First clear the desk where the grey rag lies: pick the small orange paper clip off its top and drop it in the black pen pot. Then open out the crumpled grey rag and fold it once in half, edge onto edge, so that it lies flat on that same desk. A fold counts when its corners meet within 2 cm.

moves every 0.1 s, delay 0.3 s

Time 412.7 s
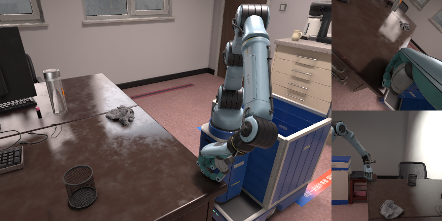C527 R539638401501600498432502573000t521547627i523563628m508553577r488549569l474549562e578518471

Rt500503499i500498499
hold
hold
Rt500501500i500499500m500500501r500500501l501500501
Rm500500502r500499502l501500502
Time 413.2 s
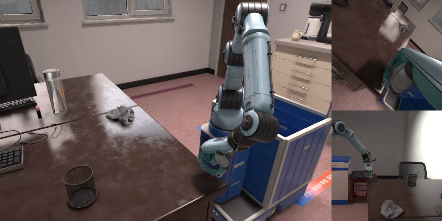C527 R539635401501600498432502573000t520548627i523563629m508553577r488550568l474549562e578517472

hold
R499504500499500499500t501498500i500502500m500500502r500500502l501500502
R498508501498499497500t500494500i499507500m500500502r500499506l500499502
R497511501t500490501i499510500m500498506r500500505l501497504
R498511501t500492500m500498506r500501504l501498504
R499510500m500499505r500500502l501499503
R500510500r500499502l500500502
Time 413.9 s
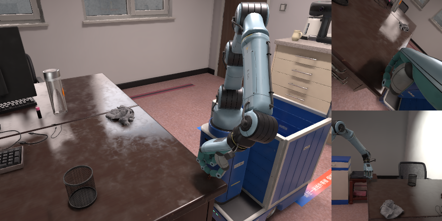C527 R539636401503600497431504572000t521544628i522568629m508553580r488549574l474548565e577517472

Rm499501502l500500502
Rm499501502r500499501
R500504500i499501502
hold
Ri499502502
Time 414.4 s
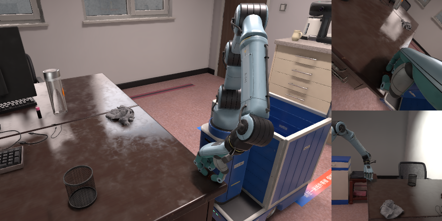C527 R539639401503600497431505572007t521537628i522573628m507551587r488548578l475546570e577518471

Rt500502500i500501502
Rt500505501i500497502
hold
Rt500504500i500497501
Rt500503500i501496501
Rt500503500
Rt500502500i500496501
Rt500500499i499500500
